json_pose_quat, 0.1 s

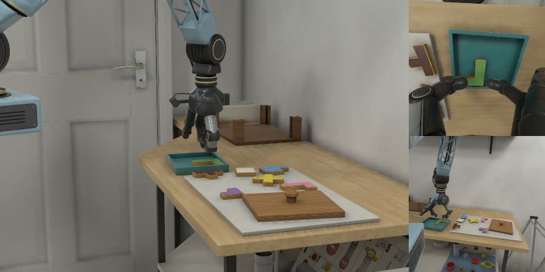R 644 -103 56, 3 5 -100, 33 94 6, 36, tips 0 -30 158, 30 123 159, 0 29 161, -30 124 157. Camera -336 -1555 438, 55 81 -19, 83 -56 -1
{"arm": {"position": [0.644, -0.103, 0.056], "rotation": [0.011, 0.169, 0.985, 0.027], "gripper": 0.036, "thumb": [0.000, -0.030, 0.158], "index": [0.030, 0.123, 0.159], "middle": [0.000, 0.029, 0.161], "ring": [-0.030, 0.124, 0.157]}}

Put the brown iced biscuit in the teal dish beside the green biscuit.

{"arm": {"position": [0.620, -0.145, 0.080], "rotation": [0.011, 0.147, 0.989, 0.017], "gripper": 0.049, "thumb": [0.000, -0.037, 0.159], "index": [0.030, 0.126, 0.156], "middle": [0.000, 0.035, 0.161], "ring": [-0.030, 0.123, 0.157]}}
